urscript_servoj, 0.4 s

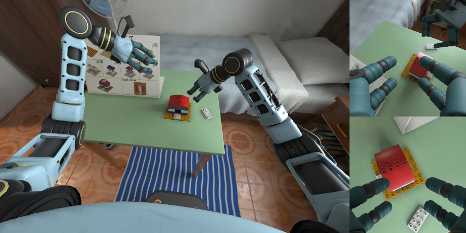R joints 51 20 -40 93 60 -87 74, 553 -24 856, 24 49 -83, 90 -44 0, 43, tips 19 -30 115, 19 30 115, -19 31 116, -19 -30 115. L joints 47 28 -9 100 73 -97 63, 555 155 985, 35 -68 -64, -89 -46 0, 31, tips 19 24 131, 19 -23 131, -19 -24 131, -19 24 131. Torso joints 571. Base. Camera 126 9 1261, 58 7 -82, 12 -99 0
servoj([0.8859, 0.3519, -0.6944, 1.6280, 1.0387, -1.5199, 1.2834]) # right
rq_move(156) # right
set_thumb([0.019, -0.030, 0.115]) # right
set_index([0.019, 0.030, 0.115]) # right
set_middle([-0.019, 0.031, 0.116]) # right
set_ring([-0.019, -0.030, 0.115]) # right
servoj([0.8122, 0.4821, -0.1617, 1.7448, 1.2795, -1.6951, 1.1083]) # left
rq_move(184) # left
set_thumb([0.019, 0.024, 0.131]) # left
set_index([0.019, -0.023, 0.131]) # left
set_middle([-0.019, -0.024, 0.131]) # left
set_ring([-0.019, 0.024, 0.131]) # left
set_torso([0.571])
set_base([0.000, 0.000, 0.0000])

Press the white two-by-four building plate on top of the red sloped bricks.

servoj([0.7701, 0.4248, -0.7026, 1.7396, 0.8435, -1.4921, 1.5831]) # right
rq_move(215) # right
set_thumb([0.019, -0.018, 0.109]) # right
set_index([0.019, 0.012, 0.106]) # right
set_middle([-0.019, 0.012, 0.108]) # right
set_ring([-0.019, -0.012, 0.106]) # right
servoj([0.8124, 0.4821, -0.1623, 1.7449, 1.2786, -1.6948, 1.1085]) # left
rq_move(183) # left
set_index([0.019, -0.024, 0.131]) # left
set_base([0.000, 0.000, 0.0007])
